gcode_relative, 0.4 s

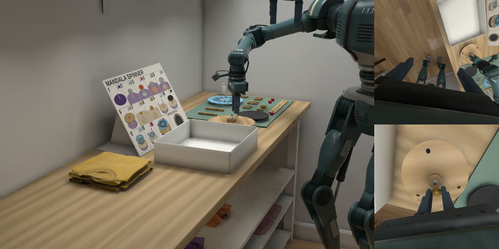R 461 -274 97, 0 -1 -100, -37 -93 1, 23. L 507 51 477, 0 0 -100, 0 -100 0, 110. Base. Camera 1766 1499 668, -50 -82 -28, -86 52 0

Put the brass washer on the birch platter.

T1 G91 G1 X12.3 Y-5.6 Z-5.2 A0.0 B0.0 C0.0 S0.2
